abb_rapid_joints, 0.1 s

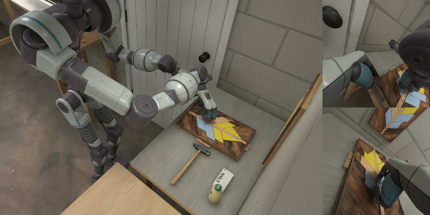R joints 73 -1 -90 76 27 -109 106, 658 164 885, -2 -20 -98, 81 -57 10, 4, tips 24 40 133, 27 75 136, 8 54 93. L joints -9 24 3 127 9 -50 92, 553 293 923, 61 -55 -56, -61 -79 11, 0, tips 21 -50 153, 25 -67 155, 9 -54 90. Torso joints 557. Base. Camera 787 -750 1897, -27 63 -73, 90 43 3
T_ROB_R: MoveAbsJ [72.8,-1.3,-90.1,76.2,27.2,-109.3,106.5], vmax, fine, tool0;
T_ROB_R: g_MoveTo 4.2;
T_ROB_R: Set_thumb [24.2,40.0,133.0];
T_ROB_R: Set_index [27.0,75.0,135.6];
T_ROB_R: Set_middle [8.4,54.2,93.0];
T_ROB_L: MoveAbsJ [-8.5,24.4,3.1,127.3,8.9,-50.4,91.5], vmax, fine, tool0;
T_ROB_L: g_MoveTo 0.0;
T_ROB_L: Set_thumb [20.9,-50.4,153.4];
T_ROB_L: Set_index [25.3,-67.2,155.4];
T_ROB_L: Set_middle [8.5,-54.1,90.4];
Set_torso [556.7];
Set_base [0.0,0.0,0.0];

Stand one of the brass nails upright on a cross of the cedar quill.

T_ROB_R: MoveAbsJ [72.9,-1.4,-90.5,75.9,27.3,-109.3,106.6], vmax, fine, tool0;
T_ROB_R: g_MoveTo 0.6;
T_ROB_R: Set_thumb [24.2,43.4,133.0];
T_ROB_R: Set_index [26.9,70.2,135.6];
T_ROB_R: Set_middle [8.4,54.5,93.0];
T_ROB_L: Set_thumb [21.3,-51.8,152.3];
T_ROB_L: Set_index [25.7,-64.3,154.5];
T_ROB_L: Set_middle [8.5,-54.1,91.1];
